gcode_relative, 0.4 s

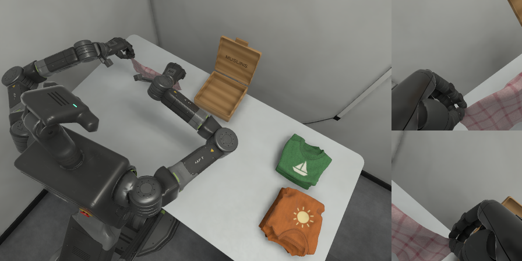R 567 -22 181, 31 10 -95, 94 9 32, 0, tips 15 45 122, 21 57 124, 5 54 123, -12 52 122, -27 54 109. L 582 215 184, 29 -14 -95, -92 23 -32, 0, tips 16 -46 122, 24 -55 125, 4 -53 124, -12 -49 121, -28 -51 109. Base. Camera 26 -410 1072, 36 19 -91, 44 -90 -1

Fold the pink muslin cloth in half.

T1 G91 G1 X-16.2 Y-2.0 Z-25.2 A0.4 B-3.5 C-0.1 S0.0
T2 G91 G1 X-15.5 Y3.4 Z-28.5 A-1.1 B-3.3 C-0.4 S0.0
